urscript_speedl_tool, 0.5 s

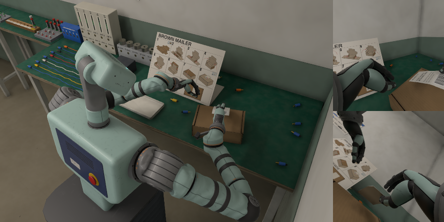R 196 876 888, 29 54 79, 19 -84 51, 20, tips 13 23 104, 18 56 105, 3 55 105. L 98 867 999, 61 76 -24, -51 14 -85, 4, tips 13 -31 104, 18 -47 105, 3 -48 105. Base. Camera 1037, -4 70 72, 100 5 0

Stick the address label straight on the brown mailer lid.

speedl(in_tool([0.013, 0.004, 0.013, 0.00, 0.01, -0.01]), a=5) # right
rq_move(190) # right
set_thumb([0.002, 0.000, 0.002]) # right
set_index([0.000, 0.000, 0.000]) # right
set_middle([0.000, 0.000, 0.000]) # right
speedl(in_tool([-0.010, -0.005, -0.024, 0.01, 0.00, -0.02]), a=5) # left
rq_move(242) # left
set_thumb([0.000, 0.000, 0.000]) # left
set_index([0.000, 0.000, 0.000]) # left
set_middle([0.000, 0.000, 0.000]) # left
set_base([0.000, 0.000, 0.000])
